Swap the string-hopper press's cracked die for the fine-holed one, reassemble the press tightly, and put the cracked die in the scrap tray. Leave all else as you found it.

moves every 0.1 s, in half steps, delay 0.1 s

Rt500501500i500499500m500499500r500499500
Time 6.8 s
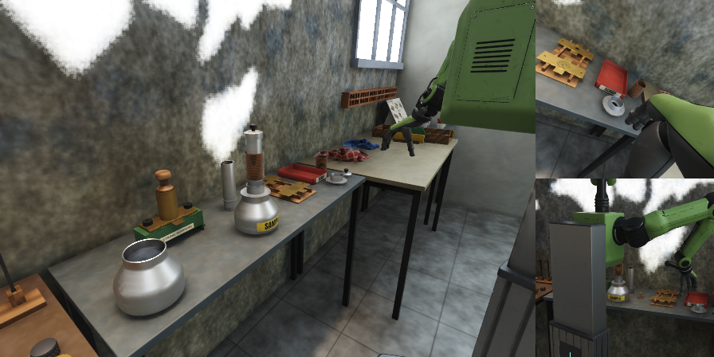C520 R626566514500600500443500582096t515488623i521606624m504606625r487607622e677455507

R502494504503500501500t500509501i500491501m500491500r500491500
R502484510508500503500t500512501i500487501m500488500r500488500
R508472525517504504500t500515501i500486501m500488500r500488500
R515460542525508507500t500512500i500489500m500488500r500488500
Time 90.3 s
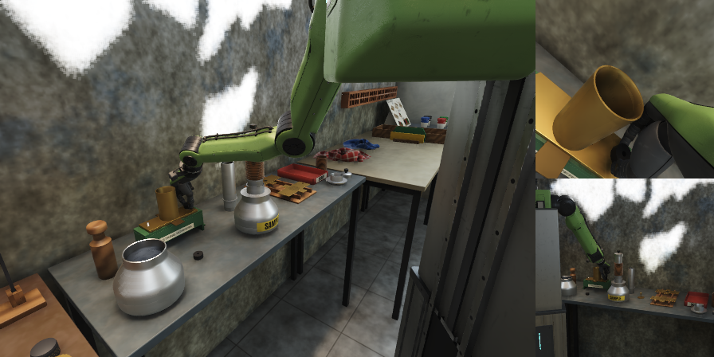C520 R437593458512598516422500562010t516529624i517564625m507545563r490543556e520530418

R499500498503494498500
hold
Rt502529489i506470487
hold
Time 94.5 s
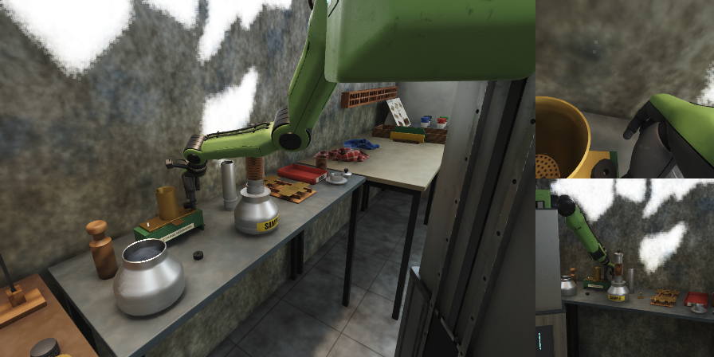C520 R437593468494600499458498591041t511506624i515580626m507544574r490540566e518527421

R469498508t506511500
R467498498497498502500t510512501
R468498485t514509501
R477498472497498502500t515502501
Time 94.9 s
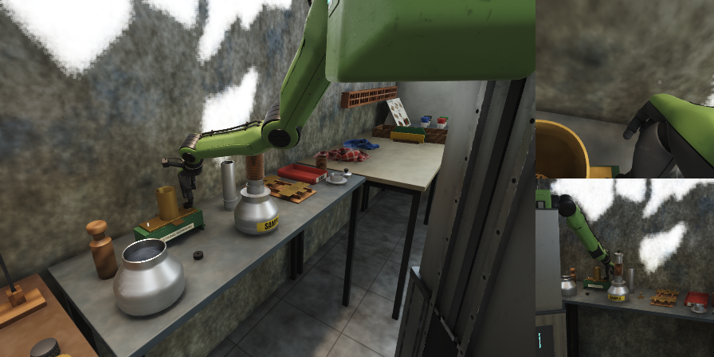C520 R432593469494600498457499590026t508521623i515580626m507544574r490540566e512525420

R493498468497500502500t511495501
R508498473t503493500
R520498482t496494500
R526500488t494495500
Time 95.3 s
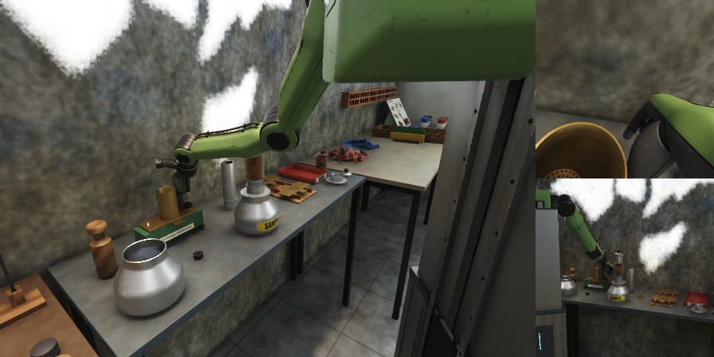C520 R431593463493600496457500590031t520516624i515580626m507544574r490540566e514527418

R526500495502500499500t495497500
R527500504503502498500t495497500
R525500512t494499500
R520502523503502498500t493501500
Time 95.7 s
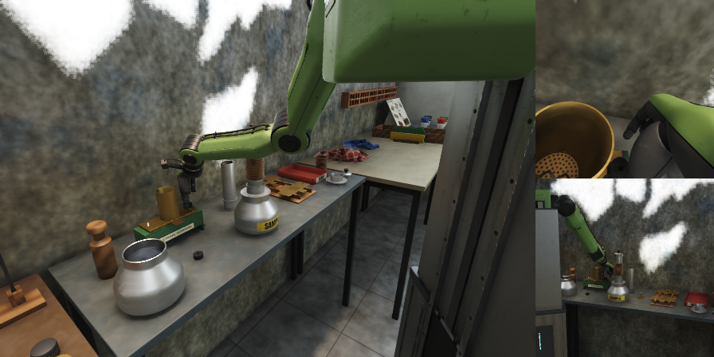C520 R436592463493600498458499591037t519510625i515580626m507544574r490540566e519528420

R507502529t493504500
R494500530502500499500t494506500
R482500524502500499500t498507500
R475498517500500500500t501508500
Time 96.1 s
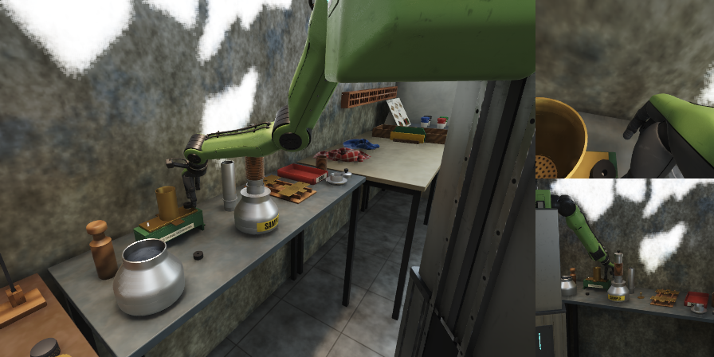C520 R436593469495600500458498591037t509509624i515580626m507544574r490540566e517527421

R471498507498500501500t504508500
R468498495497498502500t507507500
R470498484497498502500t510505500
R478498474497498502500t512499501
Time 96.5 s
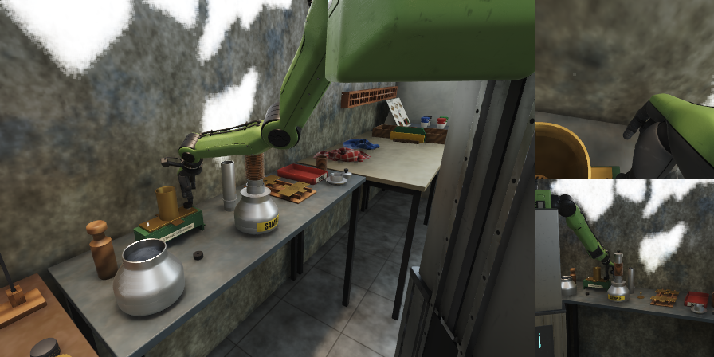C520 R432593469494600498457499591026t507521623i515580626m507544574r490540566e512525420

R493500468497498502500t511493501
R506500470t508490501
R519498478t502492501
R526498488t497496501
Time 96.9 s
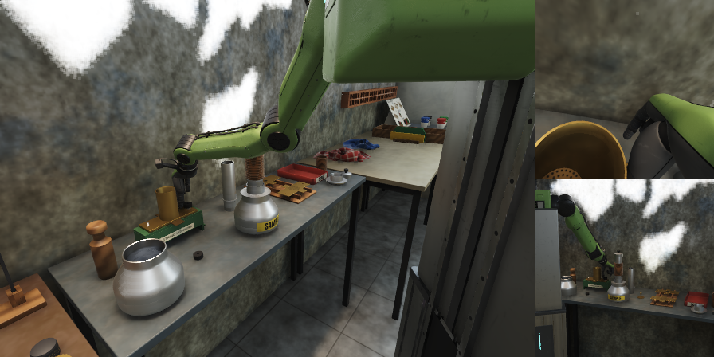C520 R430593463493600497456500590031t520516624i515580626m507544574r490540566e512527418

R528502499502502499500t496498500
R525500505502502499500t496500500
R522500515503502498500t494501500
R517500522503502498500
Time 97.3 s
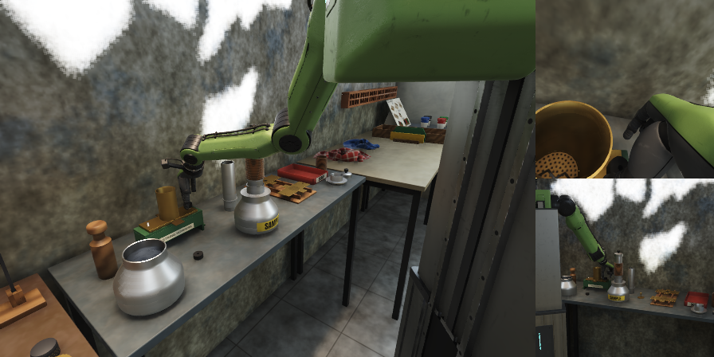C520 R435592463493600498457499590036t519511625i515580626m507544574r490540566e519528419

R507500529t493504499
R495502529502500499500t495507499
R483500525t497508499
R473498518t501509500
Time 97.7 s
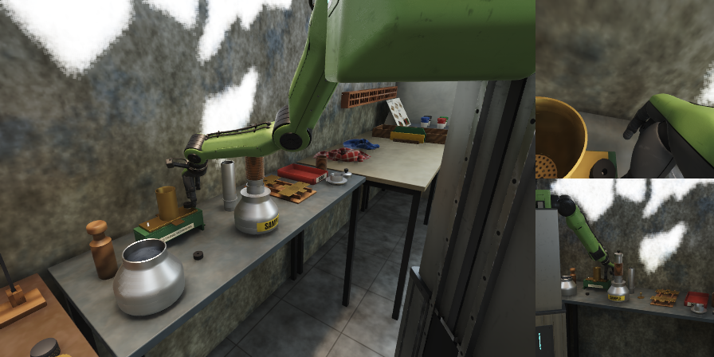C520 R436593468495600500458498591037t509510624i515580626m507544574r490540566e517527421

R469498508498500501500
R468498495497498502500t507507500
R472498483t510504501
R478498474497498502500t511498501
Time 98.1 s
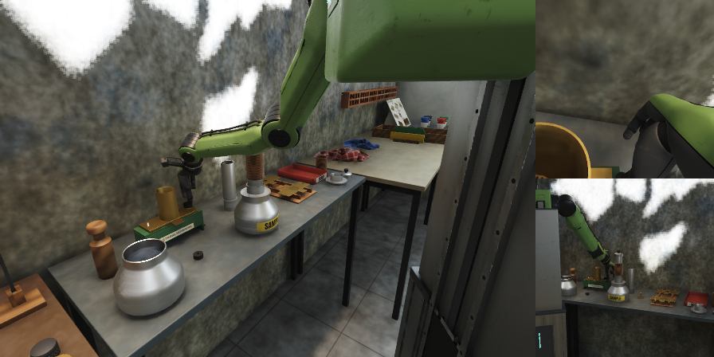C520 R432592469494600498457499590025t507522623i515580626m507544574r490540566e512525420

R492500469497500502500t510493502
R506500470t507490501
R519500478t502491501
R524498489t498495500
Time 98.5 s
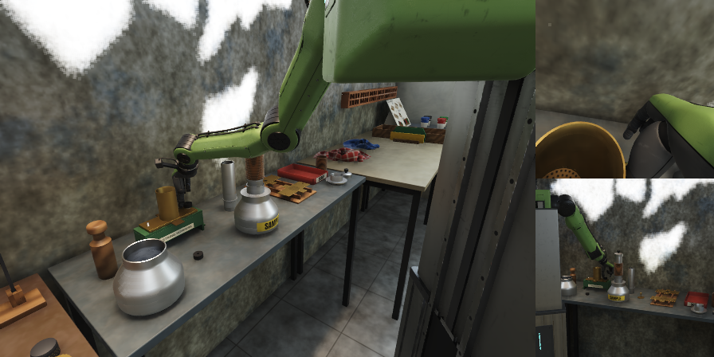C520 R431592463493600496457500590032t520515624i515580626m507544574r490540566e514527419

R527500497502500499500t496498500
R525500505502500499500t495500500
R523500513503502498500t494500500
R517500522503502498500t493502500
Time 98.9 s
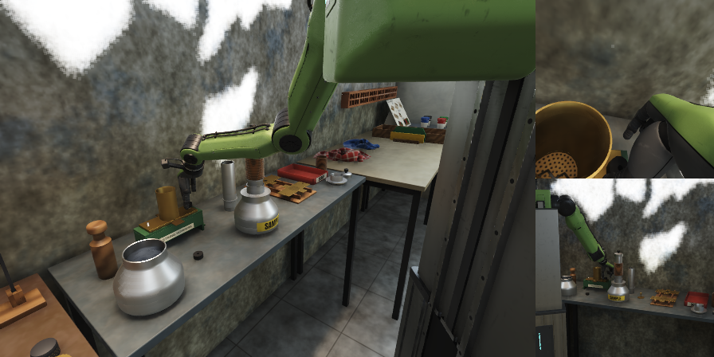C520 R435592463493600498457499590036t520510625i515580626m507544574r490540566e519528420

R506500527t493504499
R494502530502500499500t495506499
R483500525t498508499
R473498518
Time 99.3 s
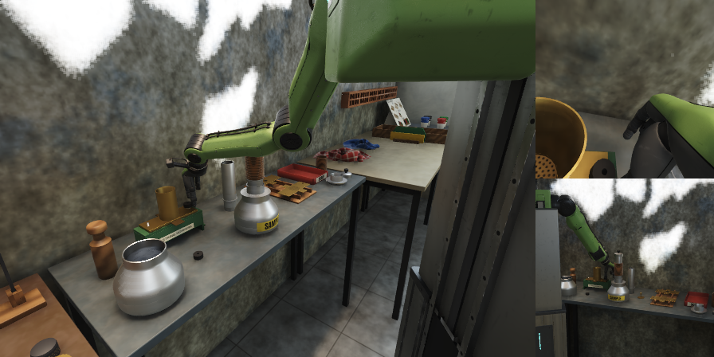C520 R437592468494600500458498591038t511509624i515580626m507544574r490540566e519527421

R470498505498500501500t503508500
R468498495497498502500t506507501
R470498484t510504501
R478498474497498502500t512499502
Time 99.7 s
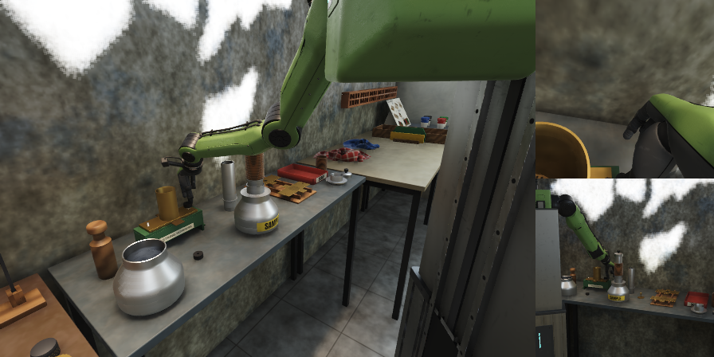C520 R431592469494600498457499590024t508523623i515580626m507544574r490540566e511525420

R492500469497500502500t511493502
R506500470t507490501
R518500476t503489501
R524498486t498495500
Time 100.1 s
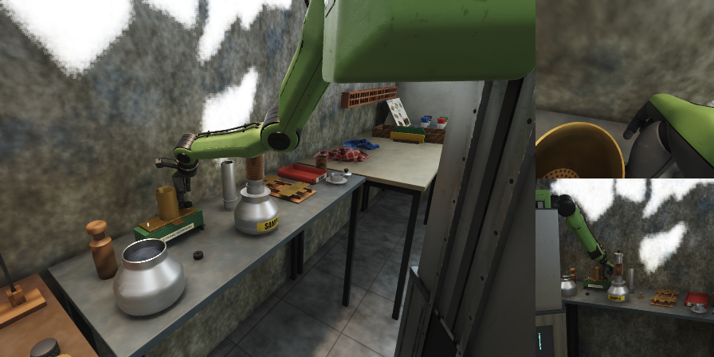C520 R430592463493600497457500590030t519516625i515580626m507544574r490540566e513527419

R527500497t496498500
R525500505502502499500
R523502506t495501500
R521502498502500499500t494502499
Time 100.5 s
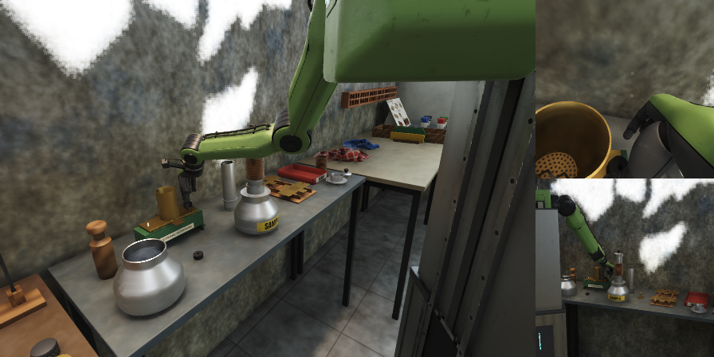C520 R436592463493600498458499591036t519511625i515580626m507544574r490540566e520528420

R516502495t494503499
R507502496t498502500
Rt501500500
hold
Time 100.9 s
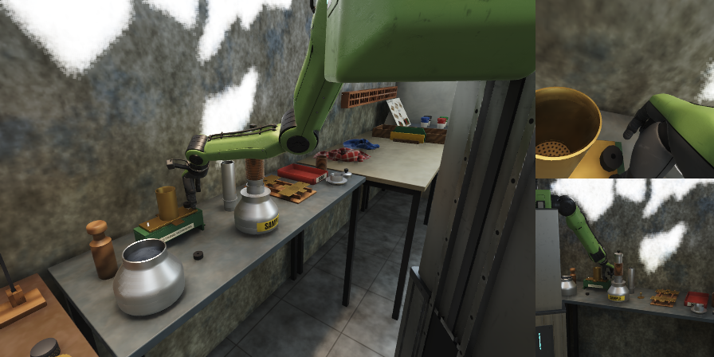C520 R438592462493600498458499591033t514514624i515580626m507544574r490540566e522529420

hold
hold
R497498507
R494496513502500499500
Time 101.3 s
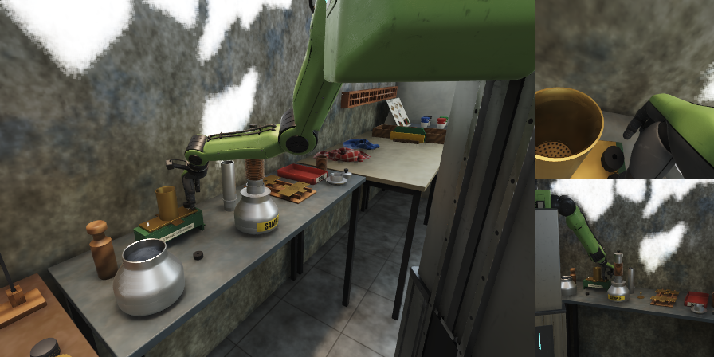C520 R438592462493600498458499591034t515513624i515580626m507544574r490540566e522529420

R494496520
R497498521502502499500
R495498525502502499500
R492498527t501506500
